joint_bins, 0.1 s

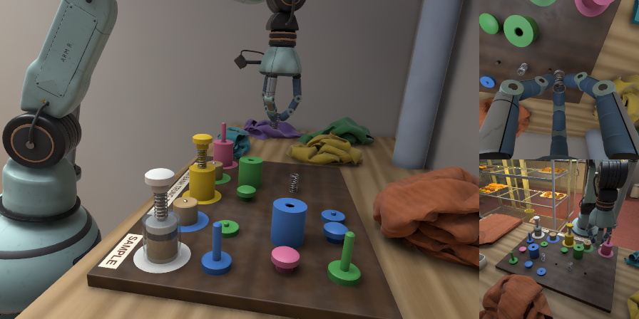R joints -7 9 81 -1 79 -53, 473 52 171, 0 0 -100, 50 87 0, 14, tips 0 -15 146, 13 8 146, -12 7 146. Torso joints 146. Base. Camera 368 -687 297, 3 95 -31, 100 -2 4

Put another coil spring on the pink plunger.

121 118 138 127 128 135 0 128 128 128 128 128 128 128 128 128 128 128 128 128
